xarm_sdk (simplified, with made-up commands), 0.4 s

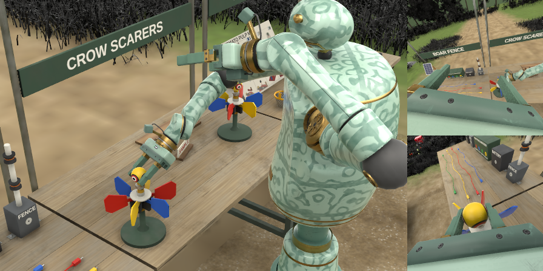R 549 -38 228, 63 53 -57, 64 -77 0, 48. L 344 256 736, 84 -45 -32, -54 -73 -42, 110. Base. Camera 298 1386 1221, 3 -86 -51, -100 -3 0
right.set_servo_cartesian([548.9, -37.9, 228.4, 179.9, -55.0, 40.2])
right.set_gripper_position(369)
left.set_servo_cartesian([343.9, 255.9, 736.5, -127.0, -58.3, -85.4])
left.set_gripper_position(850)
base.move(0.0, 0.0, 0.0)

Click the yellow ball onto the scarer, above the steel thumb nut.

right.set_servo_cartesian([549.3, -37.7, 223.0, 180.1, -54.2, 39.9])
right.set_gripper_position(292)
left.set_servo_cartesian([347.5, 256.7, 735.7, -127.3, -58.3, -85.1])
base.move(0.2, 0.0, 0.0)
